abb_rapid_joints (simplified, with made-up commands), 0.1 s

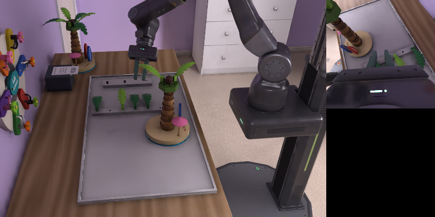R joints 23 43 80 47 71 63, 559 -89 167, 21 66 -72, 95 -30 0, 22. Torso joints 436. Base. Camera 625 1091 838, -11 -81 -57, -99 12 2
MoveAbsJ [22.6,43.1,79.5,47.2,70.6,62.9], v10, fine, tool0;
g_MoveTo 21.8;
Set_torso [436.3];
Set_base [0.0,0.0,0.0];

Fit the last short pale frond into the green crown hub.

MoveAbsJ [22.6,54.5,67.2,45.2,78.0,57.4], v500, fine, tool0;
Set_base [-0.1,0.1,0.0];
